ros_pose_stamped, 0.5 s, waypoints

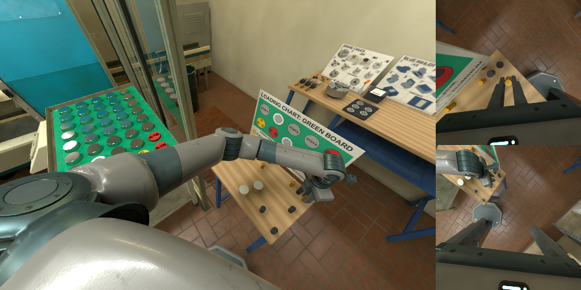R 333 -361 484, 0 0 -100, 0 -100 0, 128. L 520 -219 92, 6 -13 -99, -91 -41 0, 19. Base. Head 25 50. Camera 125 29 763, 58 27 -77, 42 -91 0
right_pose: {position: {x: 0.3329, y: -0.3610, z: 0.4838}, orientation: {x: -1.000, y: 0.000, z: 0.000, w: 0.002}}
right_gripper: {position: 0.1280}
left_pose: {position: {x: 0.5202, y: -0.2195, z: 0.0923}, orientation: {x: 0.837, y: -0.542, z: 0.060, w: 0.037}}
left_gripper: {position: 0.0188}
base: {forward: 0.0000, left: 0.0000, turn_left: 0.000}
head: {pan: 0.437, tilt: 0.871}

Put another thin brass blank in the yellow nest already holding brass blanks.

right_pose: {position: {x: 0.3329, y: -0.3609, z: 0.4839}, orientation: {x: -1.000, y: 0.000, z: 0.000, w: 0.002}}
left_pose: {position: {x: 0.5167, y: -0.1999, z: 0.1159}, orientation: {x: 0.839, y: -0.540, z: 0.059, w: 0.037}}
left_gripper: {position: 0.0000}
base: {forward: -0.0002, left: -0.0001, turn_left: 0.000}
